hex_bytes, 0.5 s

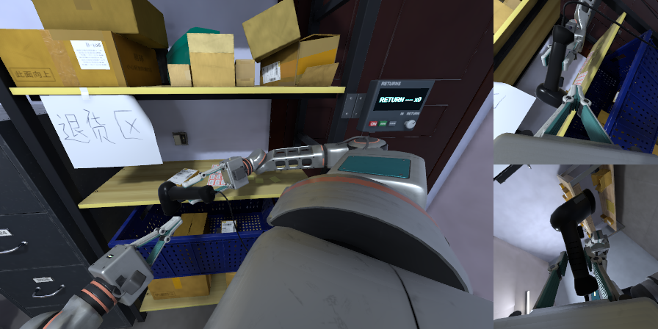R -158 285 395, -77 7 -63, 27 93 -23, 39. L -204 358 345, 36 0 93, 32 94 -12, 0. Camera 434, 0 45 89, 100 0 0

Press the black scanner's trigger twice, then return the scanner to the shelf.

800800800800800800CB680777A9F2800800800FFB
